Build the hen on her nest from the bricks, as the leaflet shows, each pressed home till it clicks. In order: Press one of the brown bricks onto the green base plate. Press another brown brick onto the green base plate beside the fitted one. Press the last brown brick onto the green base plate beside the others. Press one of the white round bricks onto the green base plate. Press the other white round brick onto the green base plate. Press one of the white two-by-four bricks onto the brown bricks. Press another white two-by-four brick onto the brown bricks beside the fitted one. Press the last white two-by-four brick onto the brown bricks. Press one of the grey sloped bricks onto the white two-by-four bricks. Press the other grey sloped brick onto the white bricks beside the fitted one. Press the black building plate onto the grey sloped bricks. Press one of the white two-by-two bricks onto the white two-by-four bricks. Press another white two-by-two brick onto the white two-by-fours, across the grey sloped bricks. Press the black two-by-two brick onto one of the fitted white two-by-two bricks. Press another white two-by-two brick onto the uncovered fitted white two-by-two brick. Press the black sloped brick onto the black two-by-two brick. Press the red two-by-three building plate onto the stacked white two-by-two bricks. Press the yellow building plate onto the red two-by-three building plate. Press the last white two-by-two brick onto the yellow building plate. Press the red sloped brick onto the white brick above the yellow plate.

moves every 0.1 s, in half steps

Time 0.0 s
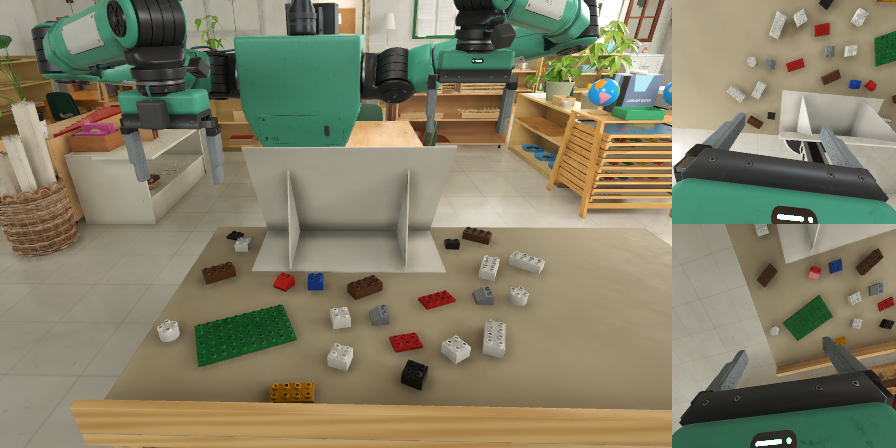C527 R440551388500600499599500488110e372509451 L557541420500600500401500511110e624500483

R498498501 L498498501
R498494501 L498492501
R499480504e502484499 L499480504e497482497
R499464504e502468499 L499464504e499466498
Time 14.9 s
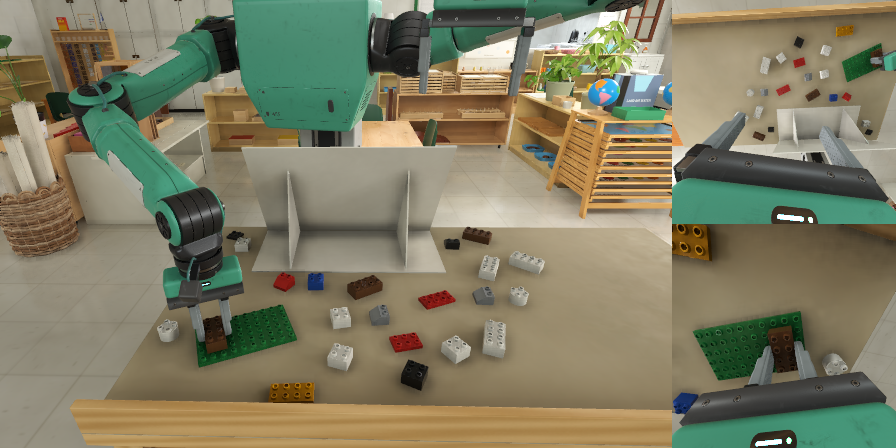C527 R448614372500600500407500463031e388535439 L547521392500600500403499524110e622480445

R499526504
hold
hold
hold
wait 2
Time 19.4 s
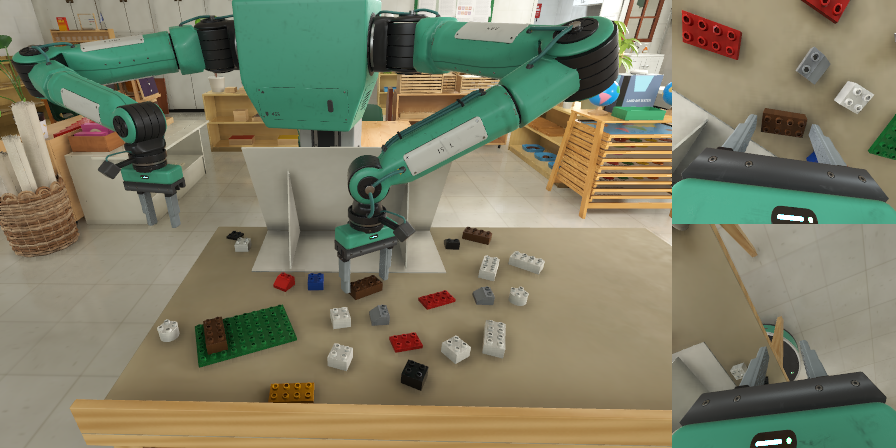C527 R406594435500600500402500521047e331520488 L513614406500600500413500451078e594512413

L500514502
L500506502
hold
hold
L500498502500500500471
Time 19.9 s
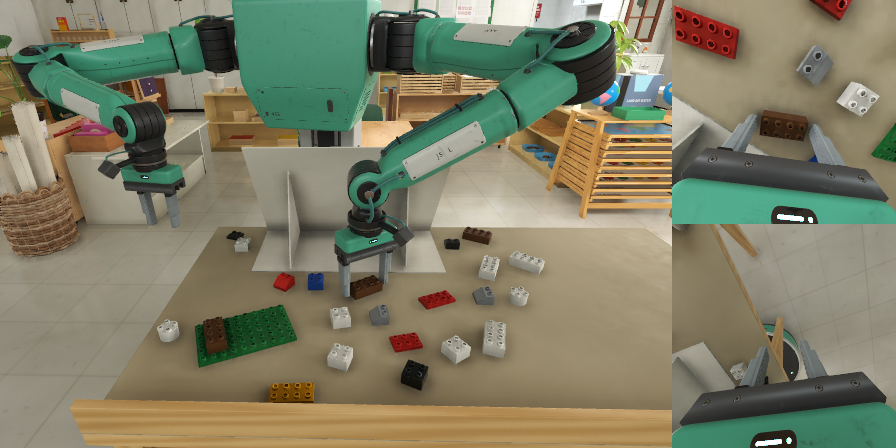C527 R406594435500600500402500521047e331520488 L513616406500600500413500451078e593513412

hold
hold
hold
hold
hold
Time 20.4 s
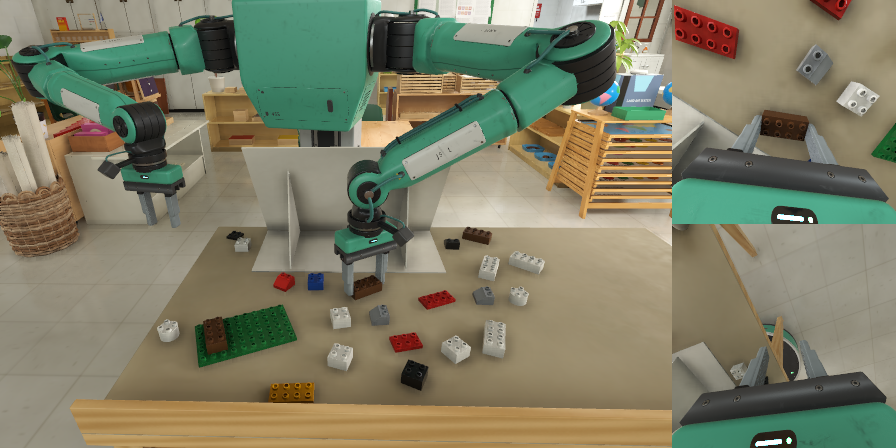C527 R406594435500600500402500521047e331520488 L513616406500600500413500451062e593513412

L494480497500506500500
L485464492500514500500
L472466486500526500500
L462480481500534500500
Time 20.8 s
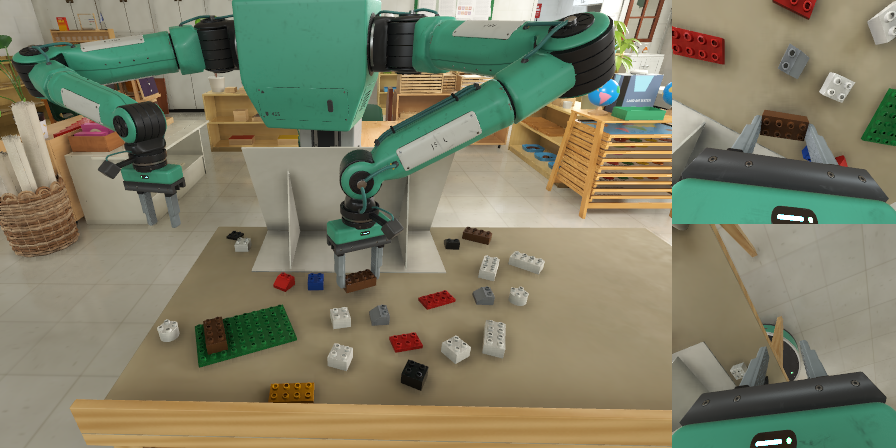C527 R406594435500600500402500521047e331520488 L509610404500600500407500464062e591511411

L458486479500538500500
L459488477500536500500e458490479
L459488477498536502500e452486480
L458490479498538502500e458494482
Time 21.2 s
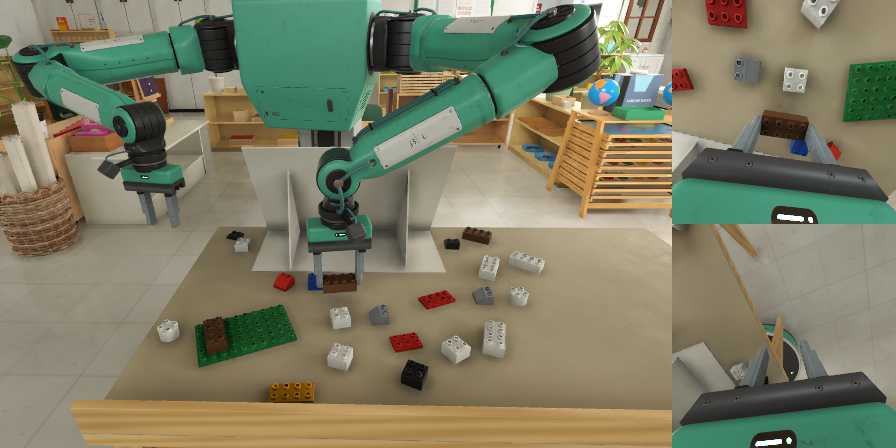C527 R406594435500600500402500521047e331520488 L499608398500600499400500491062e582508407

L458492479500538500500e458502482
Re502504498 L458492479500538500500e455498486
L458494479500538500500
L458494479498538500500
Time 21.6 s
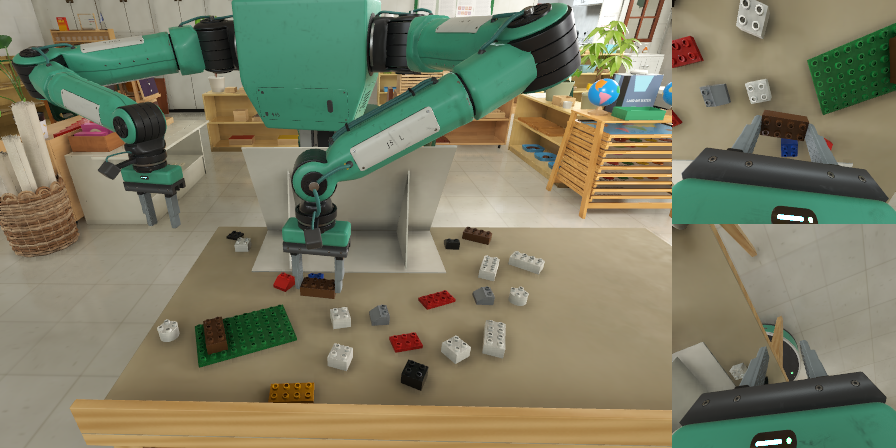C527 R406594435500600500402500521047e331521488 L490607393500600500402500520062e573508403

R502496502500500500500 L459490477498536502500
R502498502 L460492479500536502500
L458494479500538500500
L458494479498538500500
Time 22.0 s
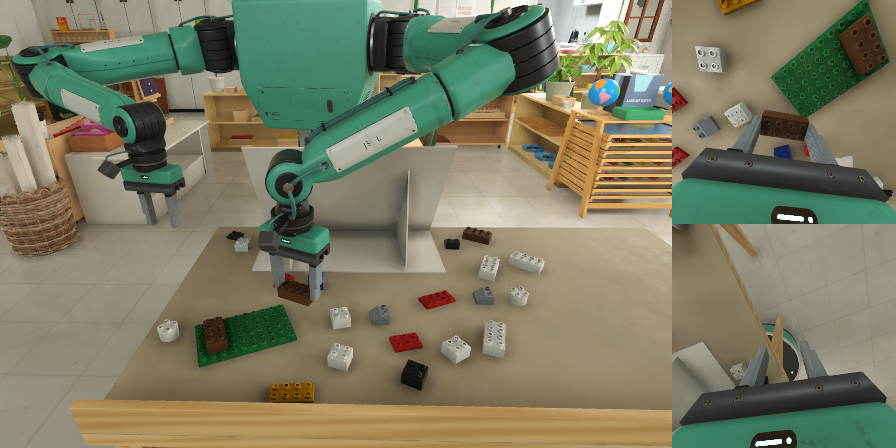C527 R406594435500600500402500521047e331521488 L481605388500600500412500547062e564508401

L458492479500536500500e455502490
L458492479500536500500e457502492
L459494477498538500500e454504494
L461494477498538500500e456508494
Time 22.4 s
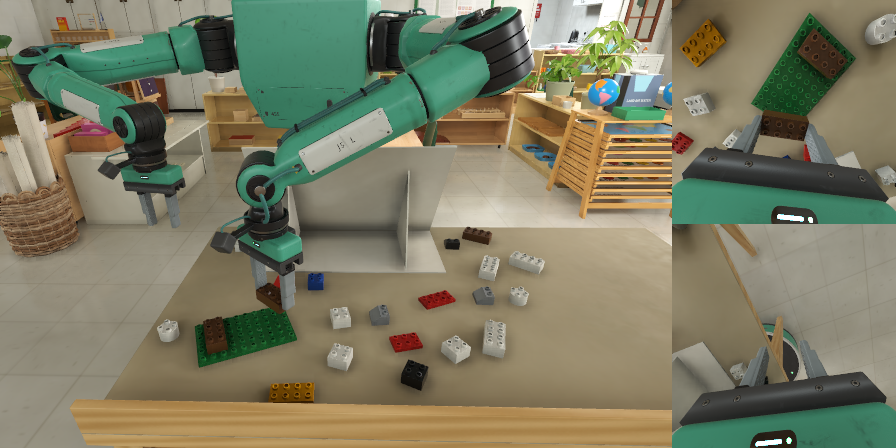C527 R406594435500600500402500521047e331521488 L471604383500600500428500570062e555508400

L459492477500538500500e458508497
L458494479500536502500e454508496
L458496479498536502500e458510499
L458498479498536500500
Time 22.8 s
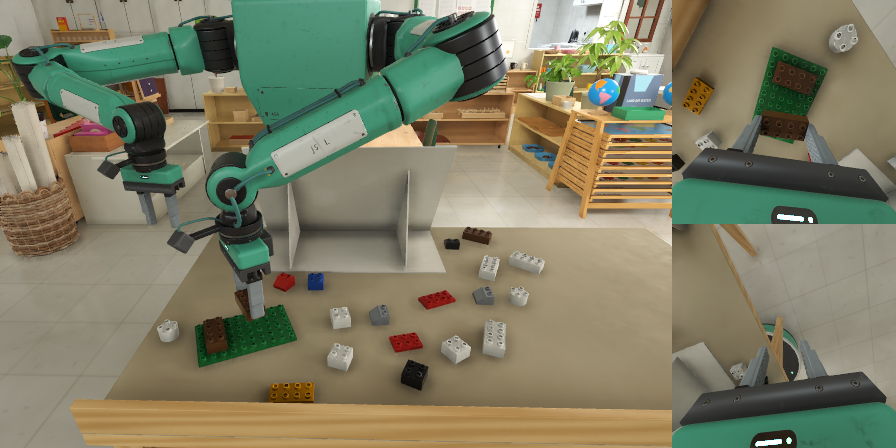C527 R406594435500600500402500521047e331521488 L463603378500600500448500585062e546510399

L466508482500532500500
L474514487500524500500
L487510492500512502500
hold
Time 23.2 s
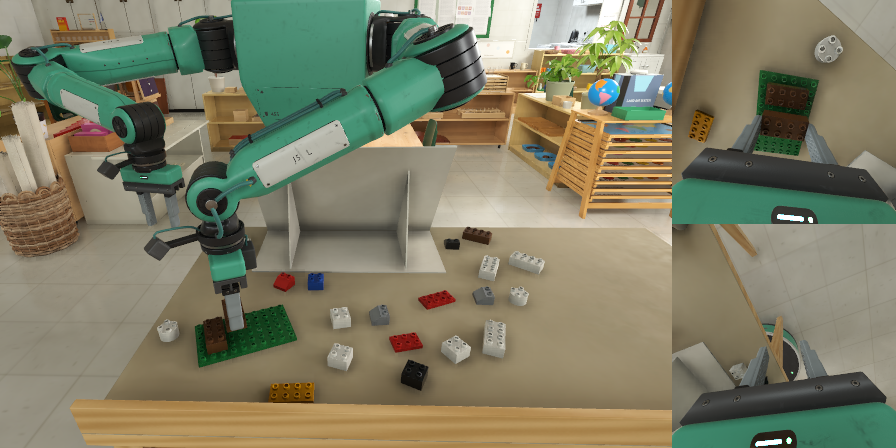C527 R406594435500600500402500521047e331521488 L457606375499600500464499593062e539513399

hold
hold
hold
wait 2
L500510500500500498500
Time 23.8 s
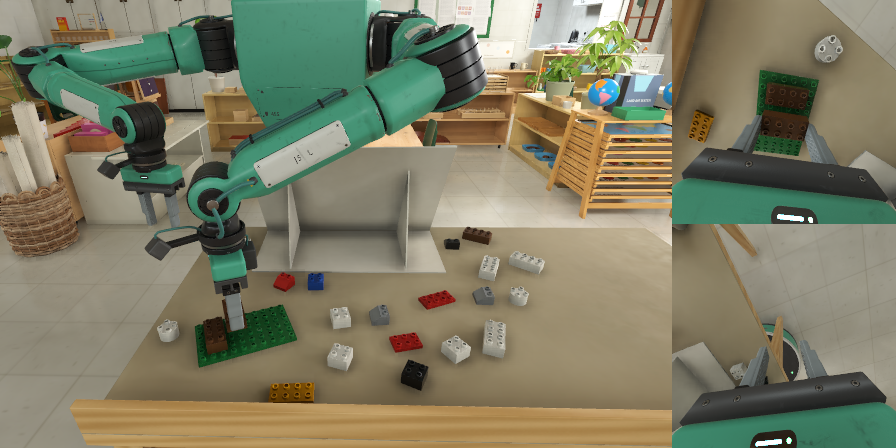C527 R406594435500600500402500521047e331521488 L457606375499600500464500593062e540513399

L498522498500498498500
L498526500
L500520500
L500514500498500500500
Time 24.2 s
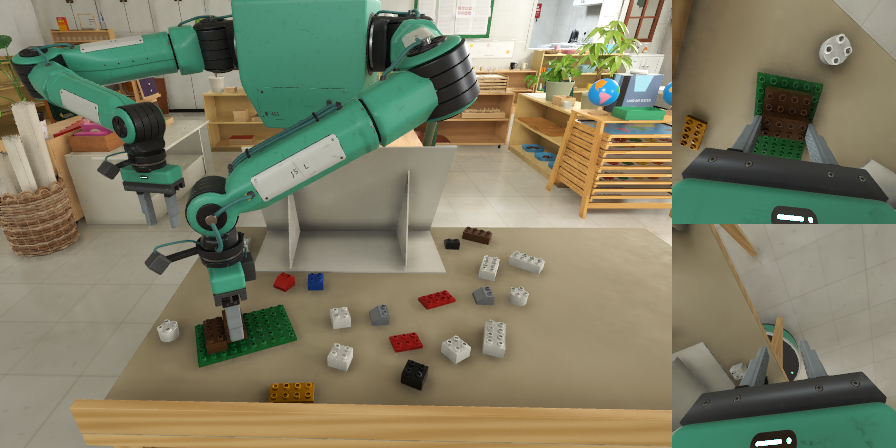C527 R406594435500600500402500521047e331521488 L456611375500600500463500593062e538517399

L500510500
L500508500
L500506502
L502504502
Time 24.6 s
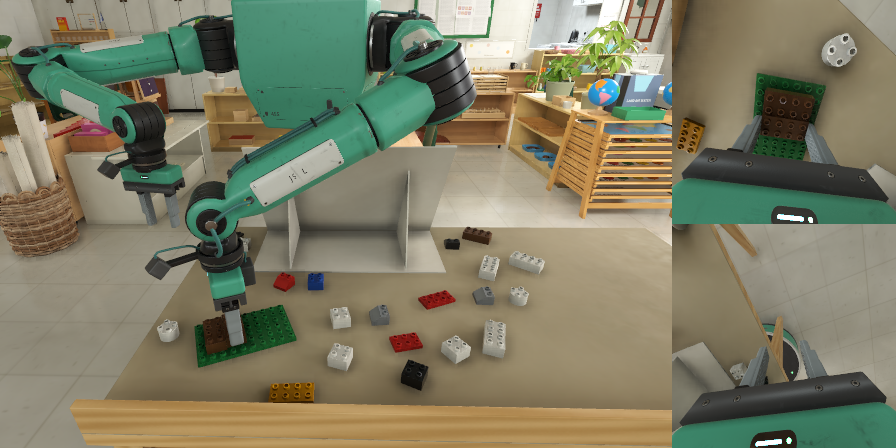C527 R406594435500600500402500521047e331521488 L456613374501600500463500593062e537518400

L502506502
L502512502
L502518502
L502524502e492512503
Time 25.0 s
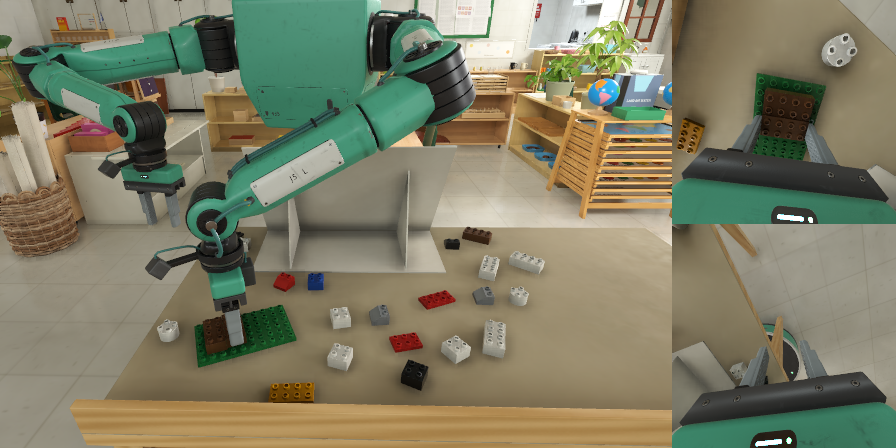C527 R406594435500600500402500521047e331521488 L456613374500600500463501593062e536519400

L502530502e492514503
hold
hold
hold
hold
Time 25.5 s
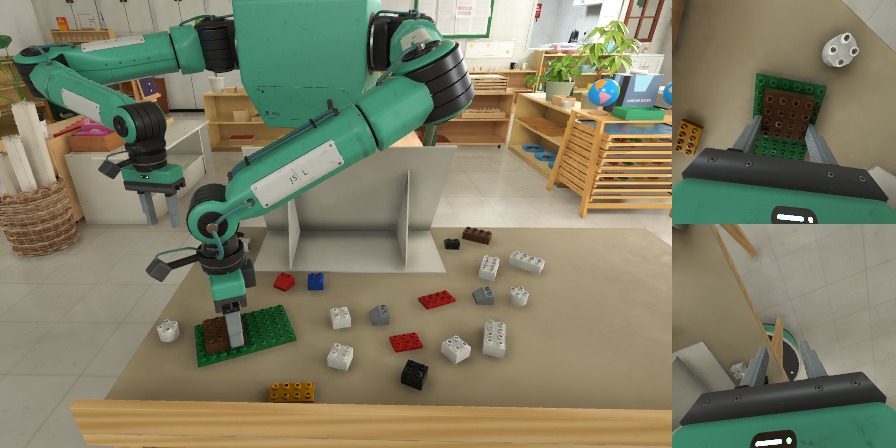C527 R406594435500600500402500521047e332521488 L456614374500600500463500593062e536519400

L502512502
L502500502500500500511
L502498502
hold
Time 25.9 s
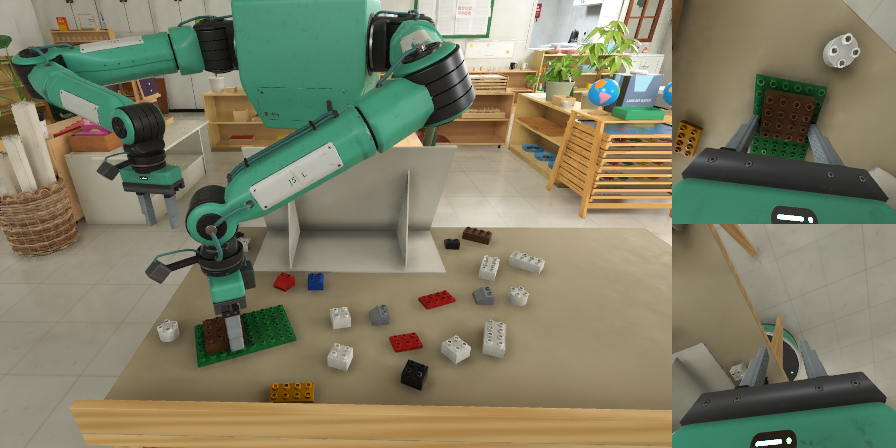C527 R405594435500600500402500521047e331521488 L456614374500600500463500593073e536519400

hold
L504490502
L508470503
L515448506500496500500
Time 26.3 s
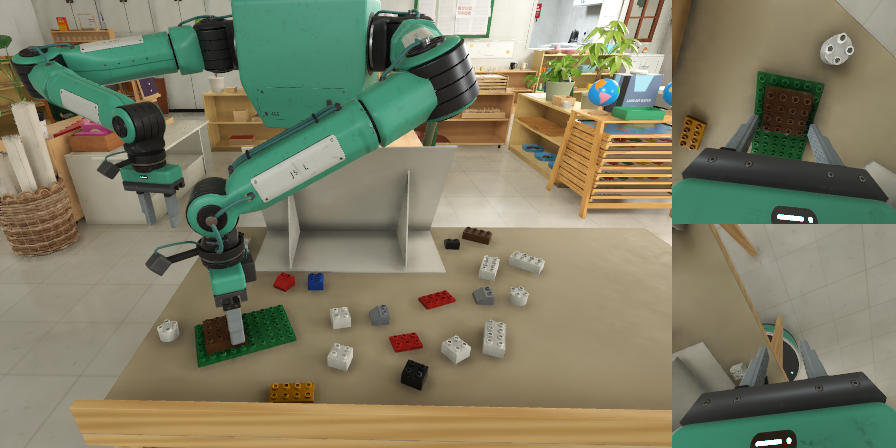C527 R406594435500600500402500521047e331521488 L456610375500600500462500593073e537517399

L547444514500492500500e549460496
L579458526500490500505e579458498
L601474533500490500500e598470505
Re502498496 L609488534502490500500e599480511
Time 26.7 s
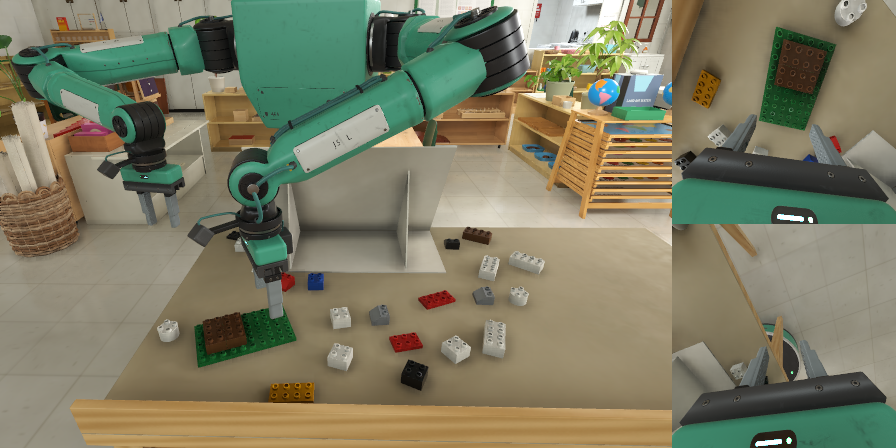C527 R406594435500600500402500521047e331521488 L474602380500600499456501590078e553508399

L609496534502490500500e597486516
L606500536502490500500e596490522
L606500536500490500500e597490529
L604500536500488500500e596496535
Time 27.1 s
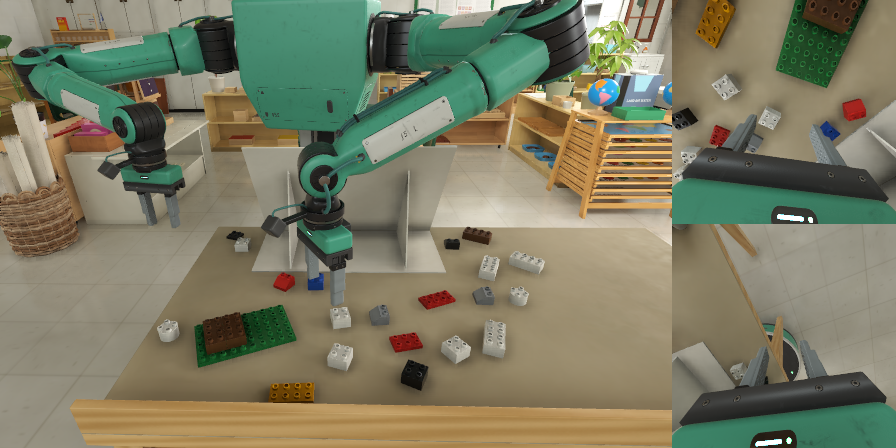C527 R406594435500600500402500521047e331521488 L497602387500600499449500586078e576505405

L607500534500488500500e596494540
L607500534502490498500e595498546
L604500536502490498500e592500552
L606502536500490500500e595504563
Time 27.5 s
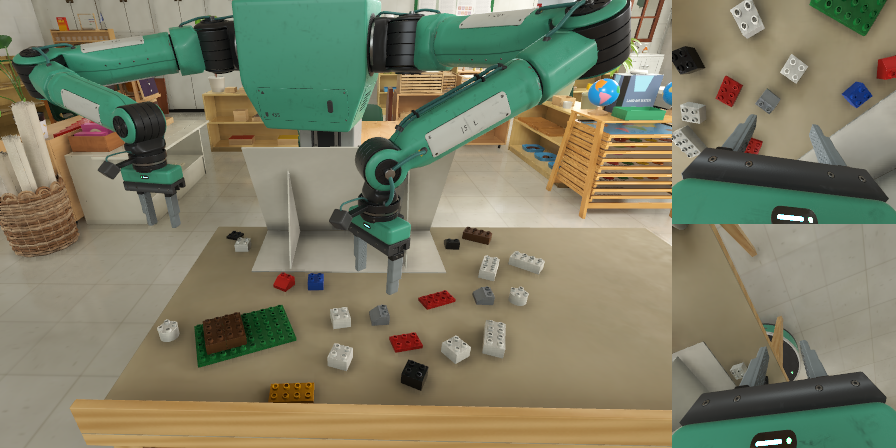C527 R406594435500600500402500521047e331521488 L520603395500600500442500581078e597504415

L605500534500490500500e597518573
L603500533500490498500
L605500534500488498500
R500500502 L604500536500488500500
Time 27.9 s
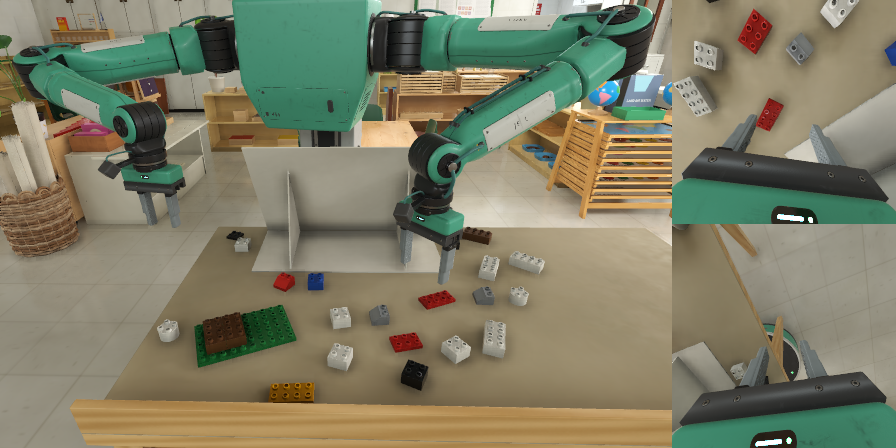C527 R406594435500600500402500521047e331521488 L543603402500600500435500576078e618507433

Re500500498 L603500533500490500500e578520603
L605500534500490500500
L607500534500490498500
L605500534500488498500
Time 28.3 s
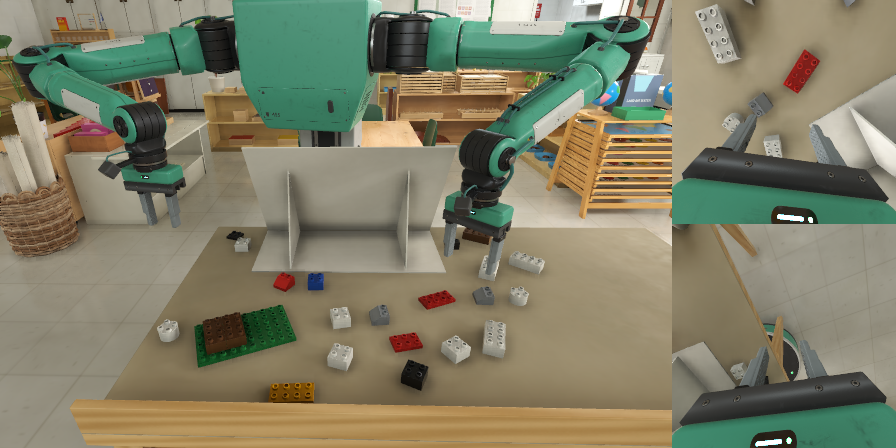C527 R406594435500600500402500521047e331521488 L567603409500600500430500571078e634511458

L600500535500488500500
L602500541500490500500
L596500553500490498500
L584500565500490498500
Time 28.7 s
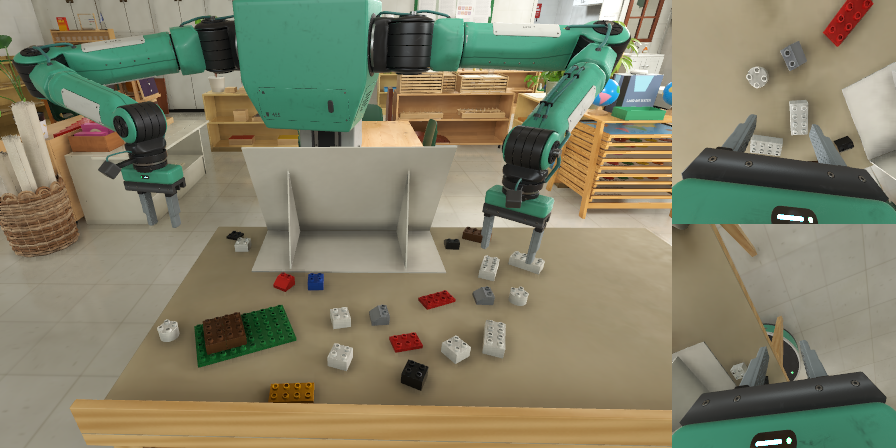C527 R406594435500600500402500521047e331521488 L586604417500600500425500566078e642512483

L560500582500488500500e509506618
L532498597500488500500e502502613
L499498603498490500500e495496600
L473498603500490498500e492498580
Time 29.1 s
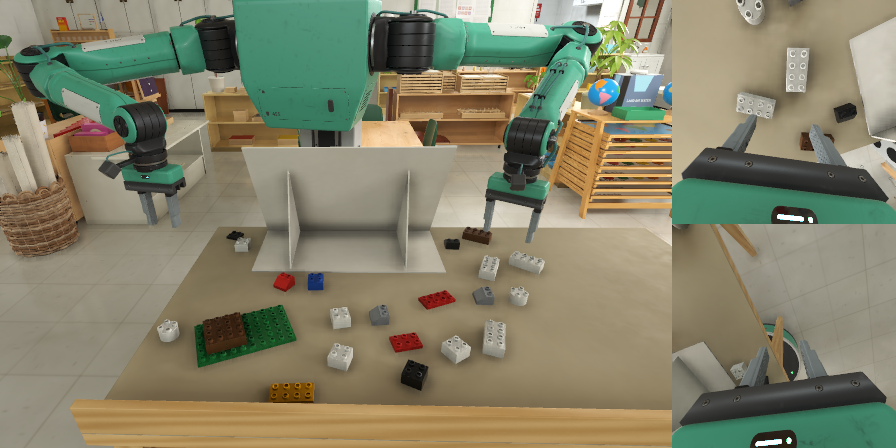C527 R406594435500600500402500521047e332521488 L594604440500600500419500558078e642512509

L461500598500490500500e489496567
L462504590500490500500e490490559
L469508573500490500500
L477510552502490500500e498486514
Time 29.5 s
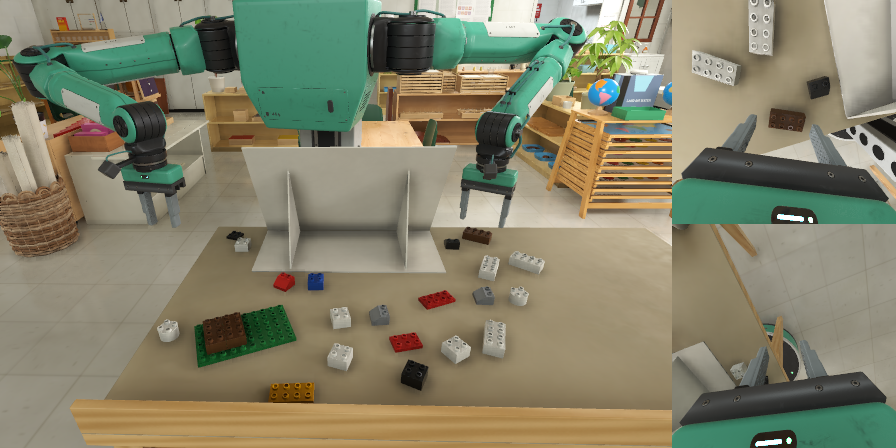C527 R406594435500600500402500521047e332521488 L586606458500600499415501552078e640511522

L489508527e502488496
L495502509
hold
hold
hold
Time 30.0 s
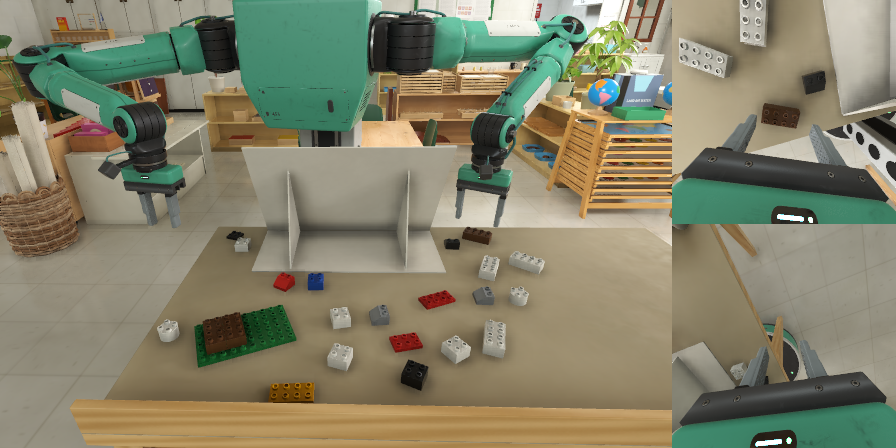C527 R406594435500600500402500521047e332521488 L585606460500600500414500551078e640509522

hold
hold
L508518503e504490482
L514538504500502500500e509480463
L510540501e510480451
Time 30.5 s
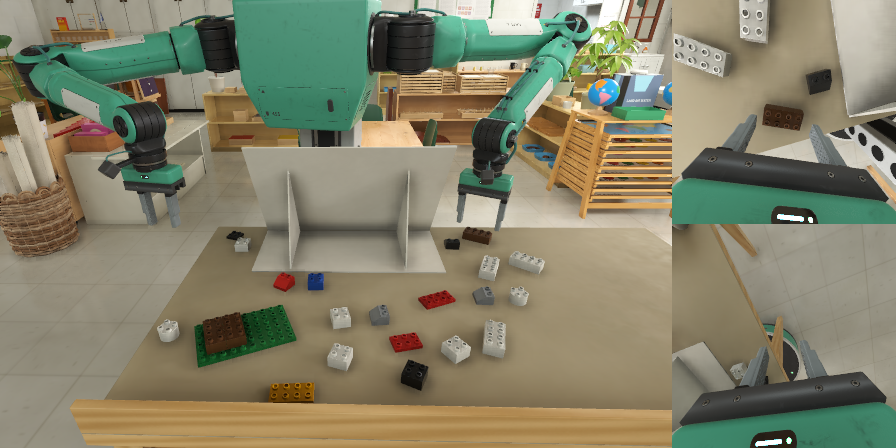C527 R406594435500600500402500521047e332521488 L587610460500600500414500551078e641507518

L502532500e510484451
L500522502e507488461
L499514504e506490472
Le502496484
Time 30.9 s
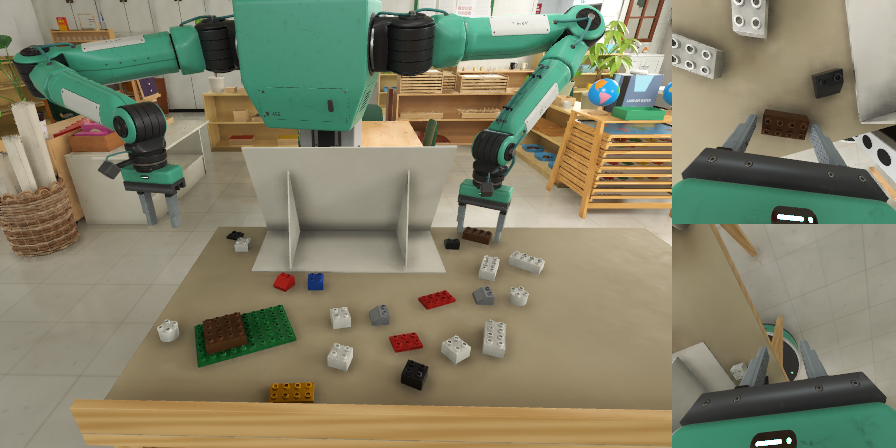C527 R406594435500600500402500521047e332521488 L587616460500600500414500552078e642505509

hold
hold
L500498502500500502470
hold
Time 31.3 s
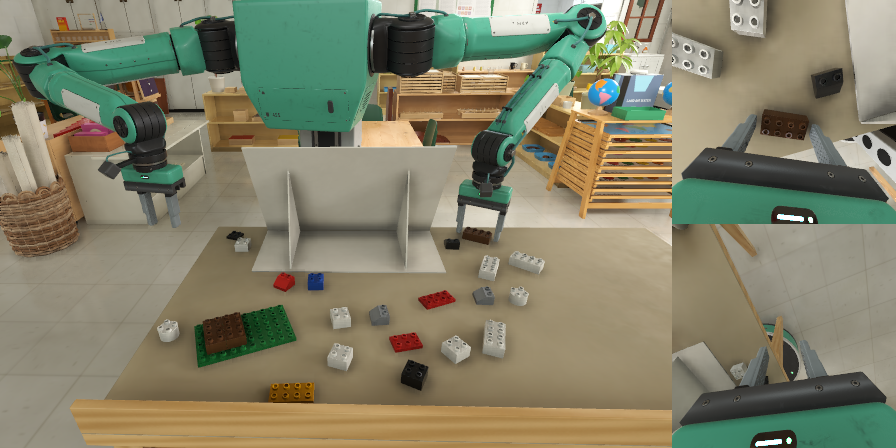C527 R406594435500600500402500521047e331521488 L587616460500600500414500552075e642504509

hold
hold
hold
hold
L503474494498502498500
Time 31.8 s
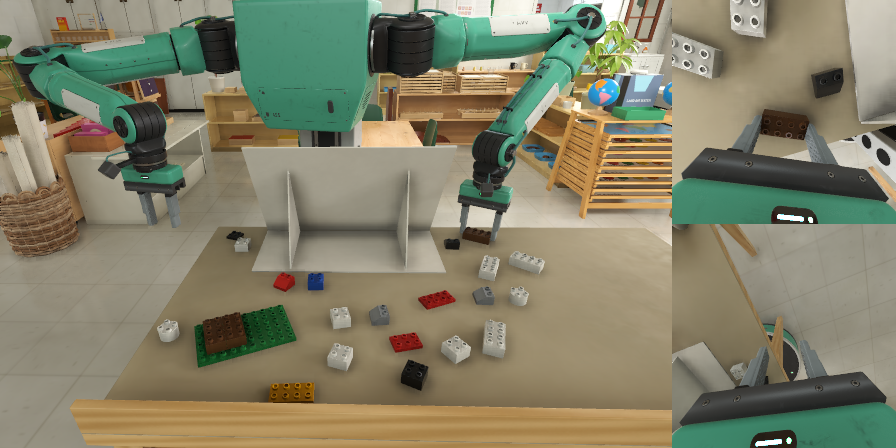C527 R406594435500600500402500521047e331521488 L587616460500600500414500552062e642504509

L506450485498504498500
L519448460500506500500
L533460430500510500500e501502490
L540476408500512500500e504518466
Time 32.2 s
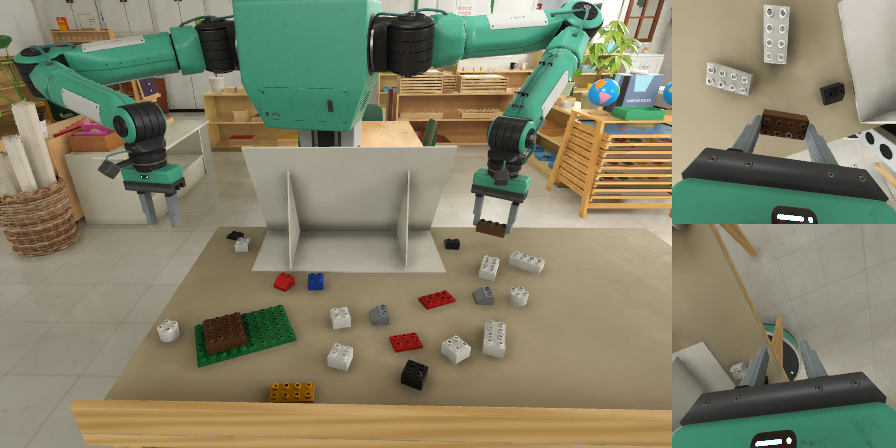C527 R406594435500600500402500521047e332521488 L592606448500600500418500557062e642502512

L541490402500510500500
L527496401500510498500
L507498402498510498500
L474498408498512500500
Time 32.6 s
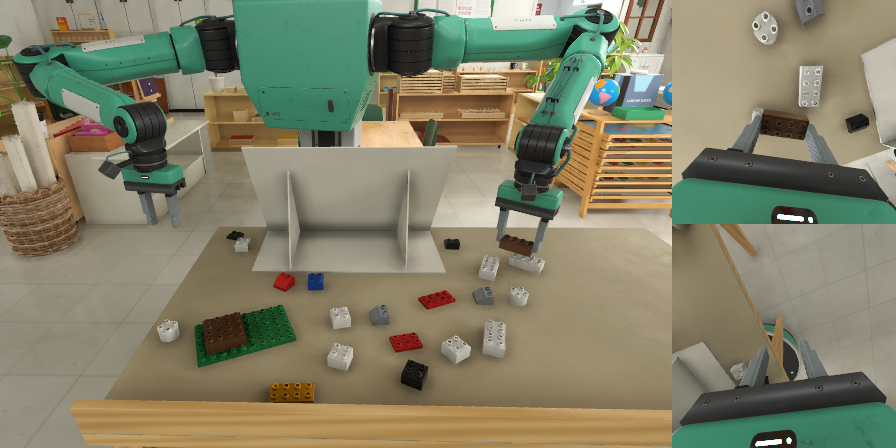C527 R406594435500600500402500521047e332521488 L596605426500600500422500563062e643506497

L444496418498510500500
L422496435498510500500
L409496452500510500500
L400496463500510500500
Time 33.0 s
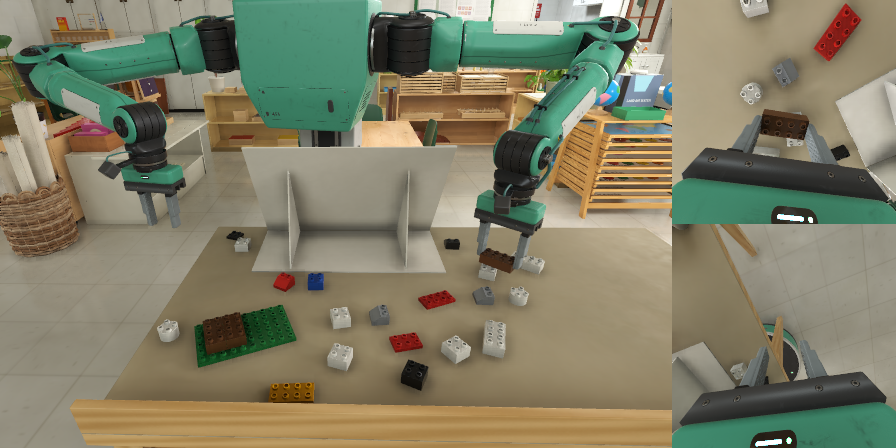C527 R406594435500600500402500521047e332521488 L578605412500600500427500569062e640511475

L399496471500510500500
L397498473498512500500e459516396
L397496471498512500500e453512397
L399496471500510500500e446514400
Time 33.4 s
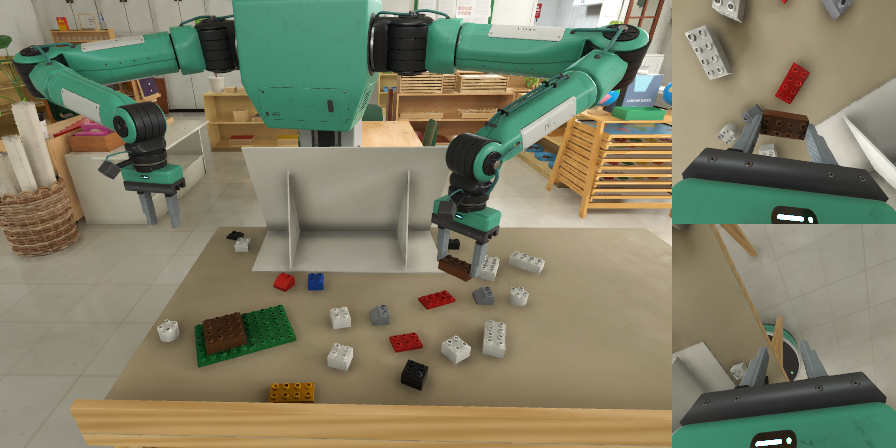C527 R406594435500600500402500521047e332521488 L558604406501600500433501574062e631514452

L399498473500510500500e442510404
L399496471500510502500
L399496471500510502500
L397496473500512500500
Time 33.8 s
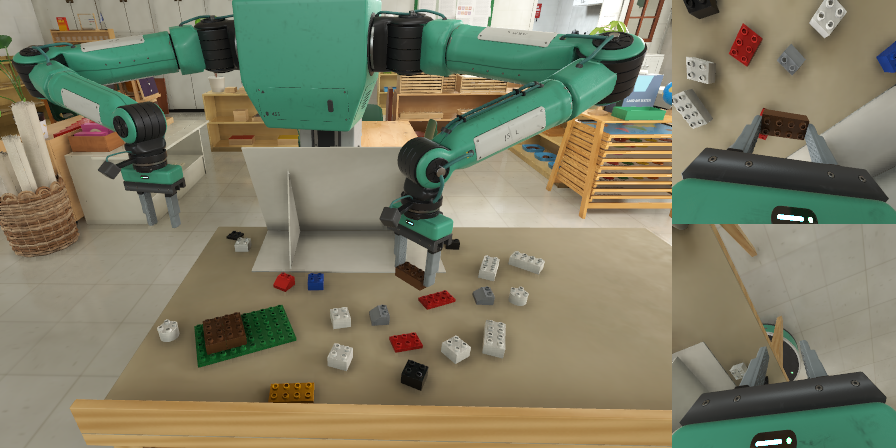C527 R406594435500600500402500521047e331521488 L536604400500600500439500579062e617517432

L399496471500510500500
L399498471500510500500e413508426
L399498471498510502500
L399496469498510502500
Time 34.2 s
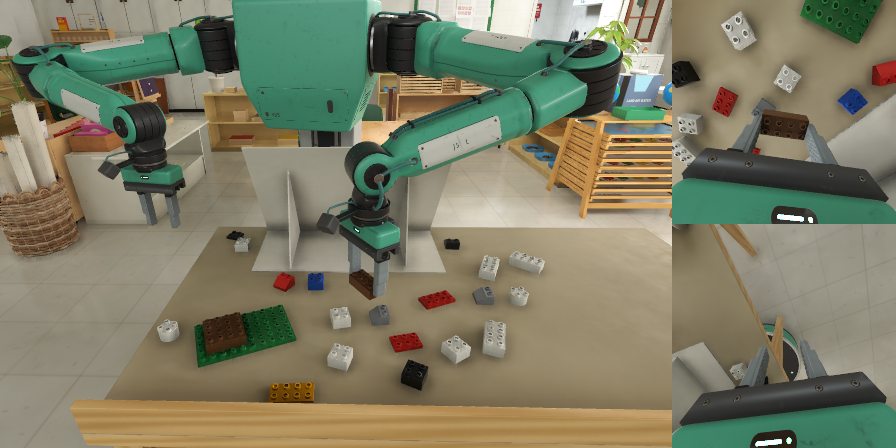C527 R406594435500600500402500521047e331521488 L510604392500600500446500584062e599519416

L401496471500510500500
L399496471500512500500
L397496471498512500500e399504457
L399498471498510502500e402506465
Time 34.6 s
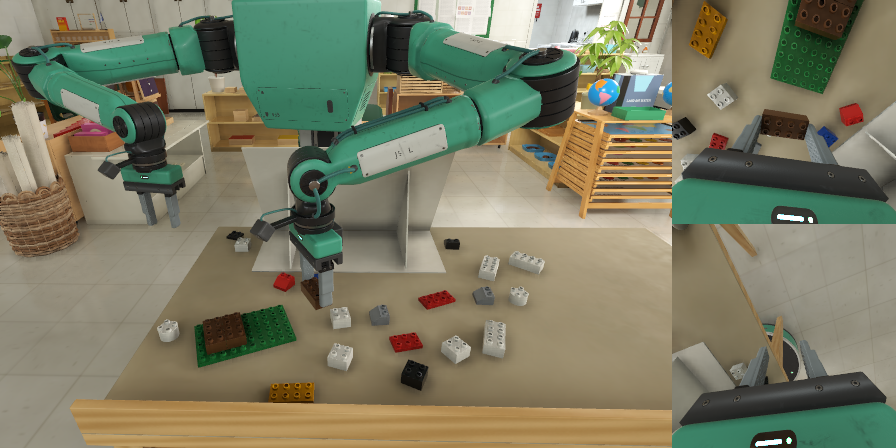C527 R406594435500600500402500521047e331521488 L491604386501600500453500588062e578522406

L399498469498510502500e401508471
L407500472498510500500e402508477
L414504475500510500500
L436512482500510502500
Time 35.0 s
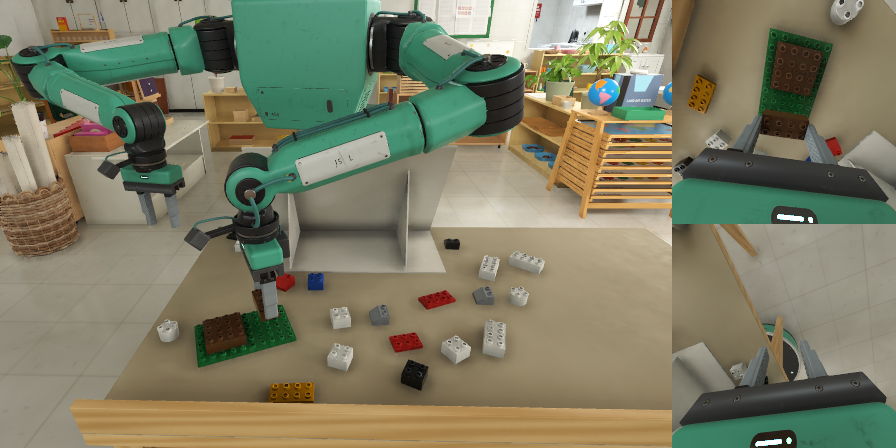C527 R406594435500600500402500521047e331521488 L468604379501600501460500592062e557523401

L461518489
L482512496498504502500
hold
L502498500500500500500
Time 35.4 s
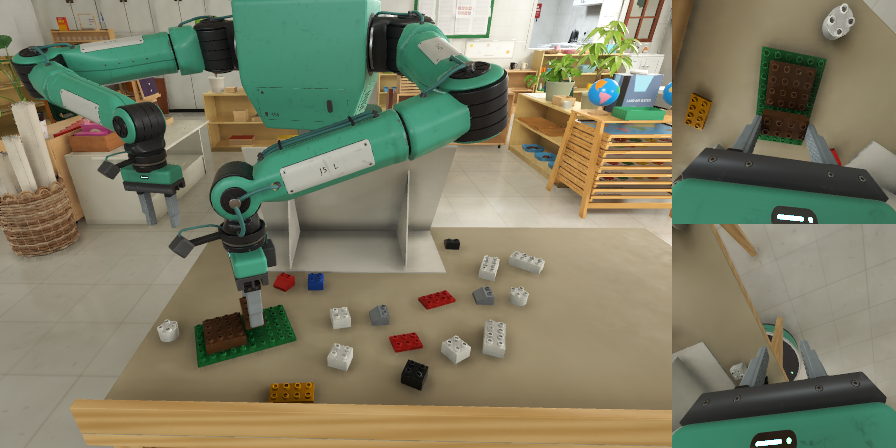C527 R406594435500600500402500521047e331521488 L464607378500600500463500593062e551525401

hold
hold
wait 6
L504498501
hold
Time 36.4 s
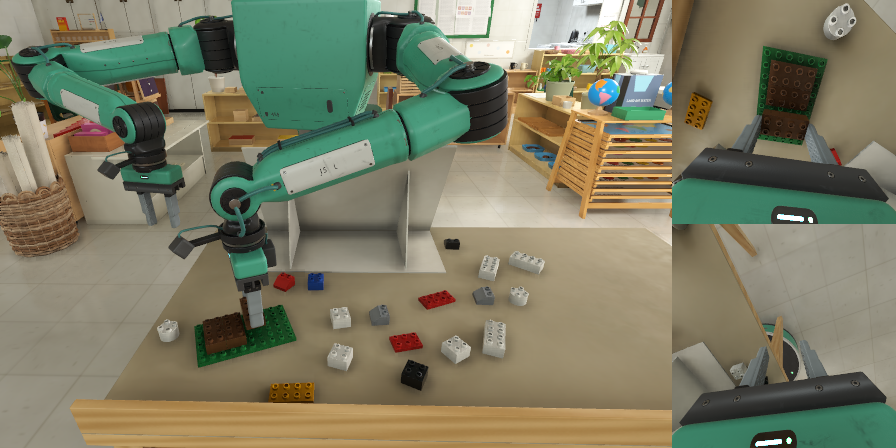C527 R406594435500600500402500521047e331521488 L464607378500600500462500593062e551526401

hold
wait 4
L500506502
L500514502
L500520500
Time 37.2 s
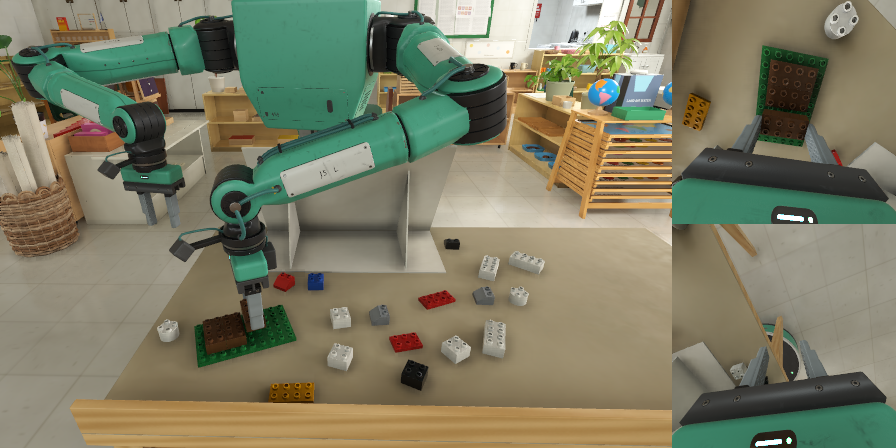C527 R406594435500600500402500521047e331521488 L464608378500600500462500593062e551527401

L500520500
L500516502
L500510502
L502508500
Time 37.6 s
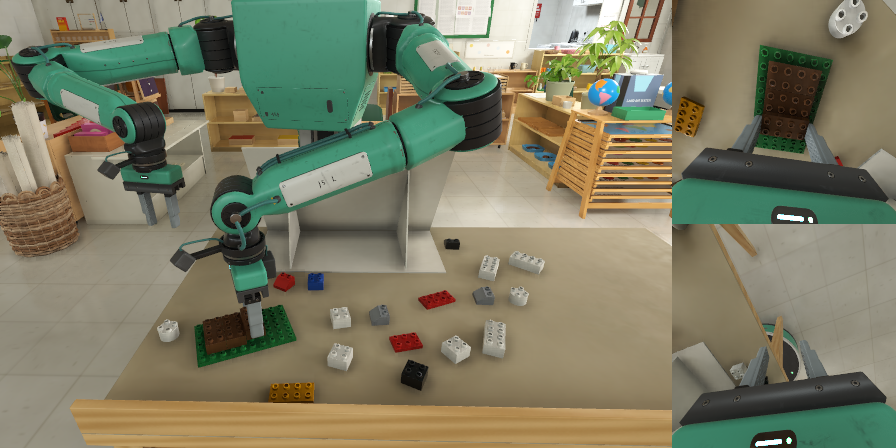C527 R406594435500600500402500521047e331521488 L464612378500600500462500593062e550529401

L502506500
L502504500
L502506502
L502510502
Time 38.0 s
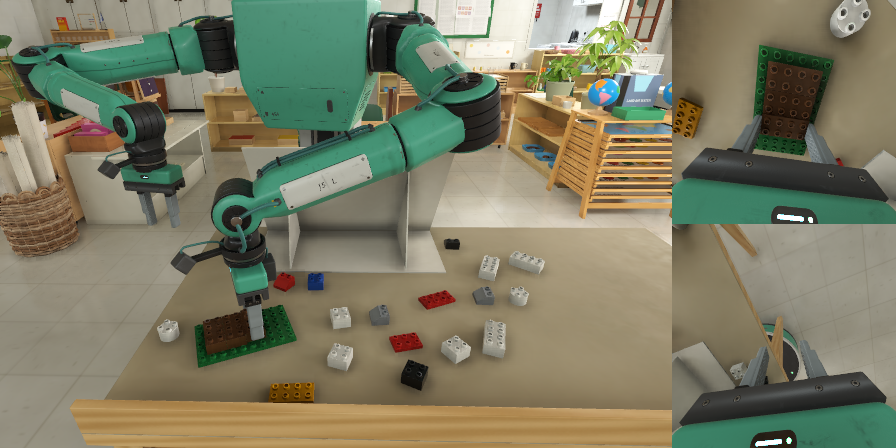C527 R406594435500600500402500521047e331521488 L464613377500600500462500593062e549529401

L502516502
L502524502
L502528502
L502526502
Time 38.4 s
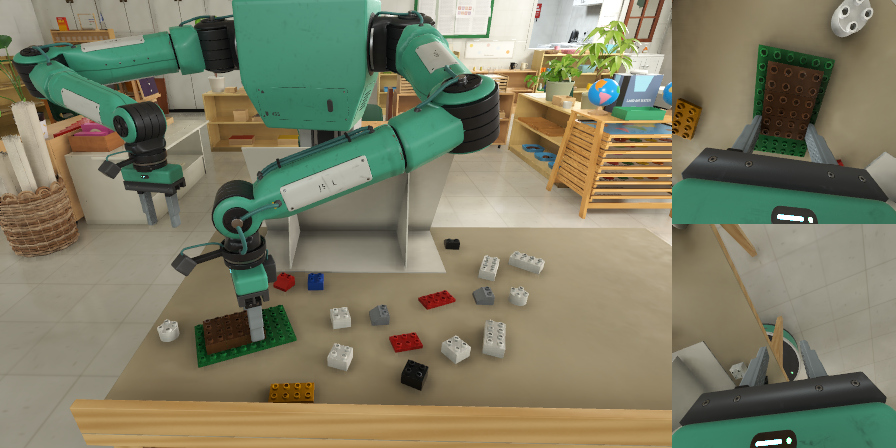C527 R406594435500600500402500521047e332521488 L464614377500600500462500593062e549530401

hold
hold
L502512502
L502502502500500500511e494492497
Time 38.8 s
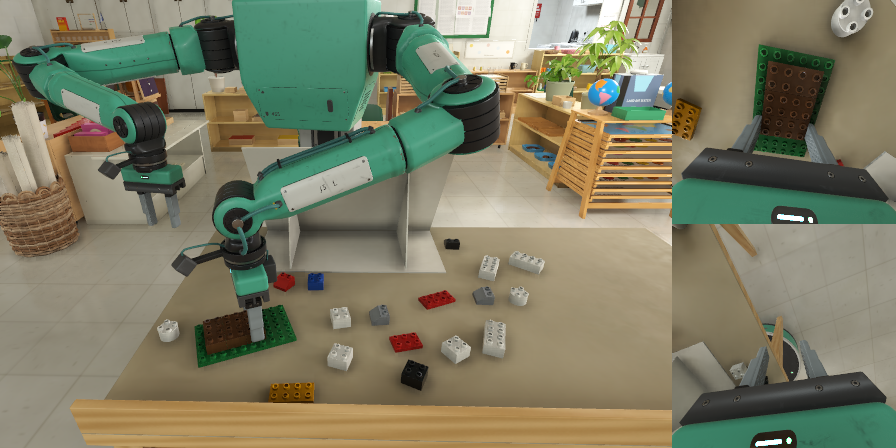C527 R406594435500600500402500521047e332521488 L464614377500600500462500593062e549530401

L502500502e494492497
Le496500499
L502494502498500500500
L502490502
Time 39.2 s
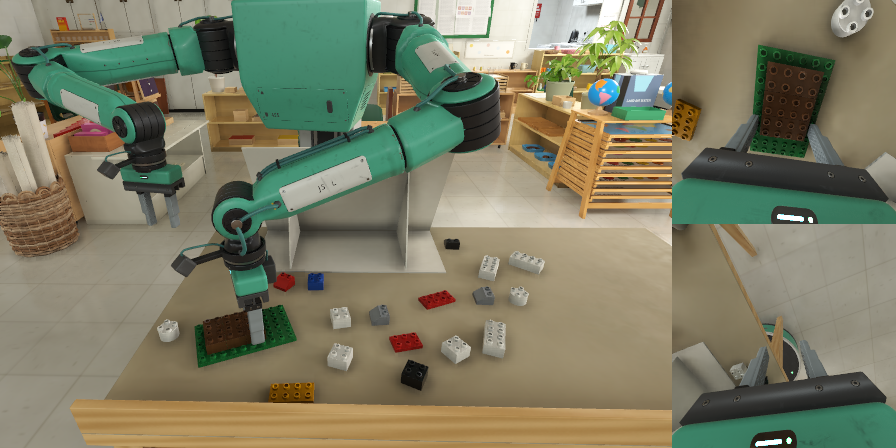C527 R406594435500600500402500521047e331521488 L464614377500600500463500593073e549529401

L500470502500504500500
L492450501500510500500
L470450500500520500500
L450460500500530500473
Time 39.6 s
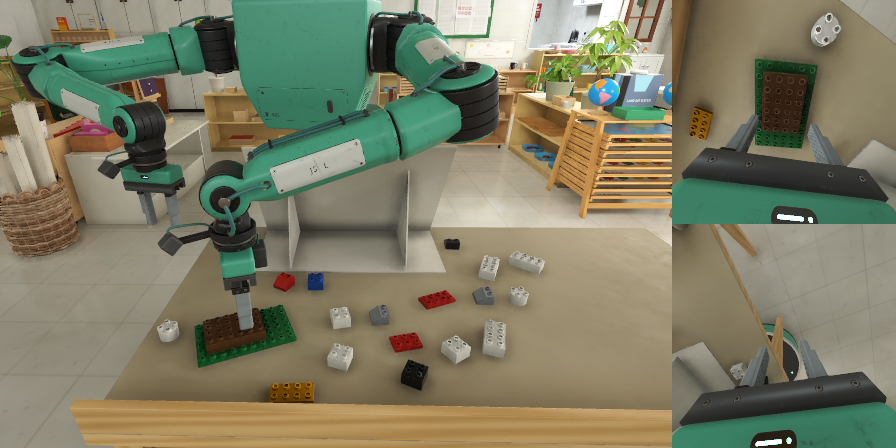C527 R406594435500600500402500521047e331521488 L461606377500600500470500595073e548525400

L434474498500536500500
L428490497500536500500
L428500499498536500500e419502506
L428502499498536500500
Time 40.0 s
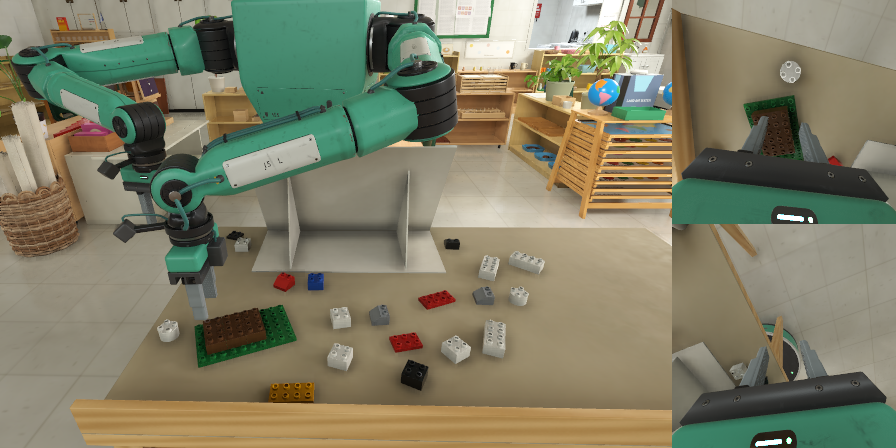C527 R406594435500600500402500521047e331521488 L445603377500600500497500600046e533525401

L426502499500536500500
L432508497500534500500
L442512499498534502500
L456514498498530502500
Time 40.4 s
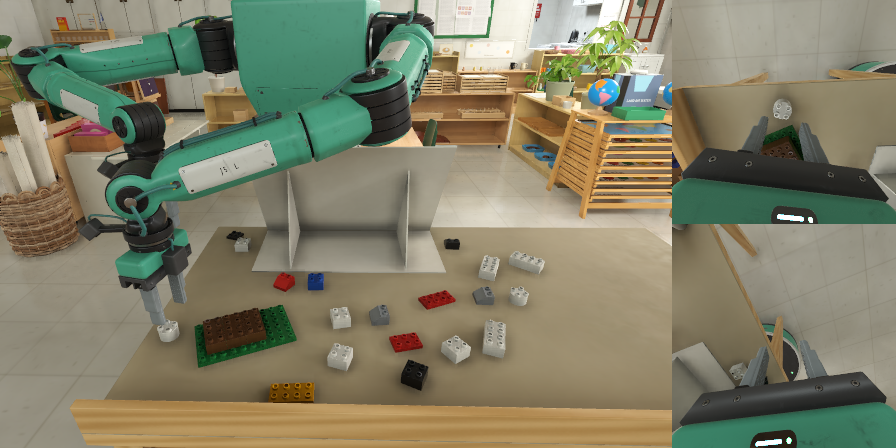C527 R405594435500600500402500521047e331521488 L429606376500600500527500596046e516527404

L478508499500518502500
L494502501
hold
hold
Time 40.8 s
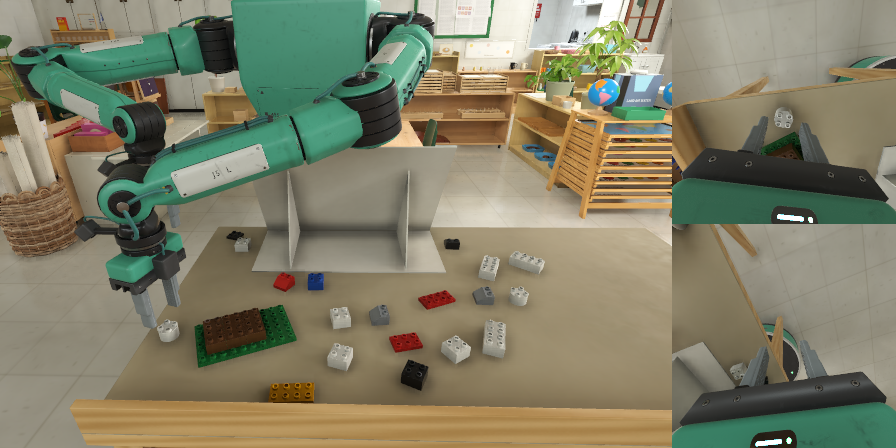C527 R406594435500600500402500521047e331521488 L426607376500600500531500595046e513529406

hold
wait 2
L506514501
L506532501498498500500
L506536501e487516506
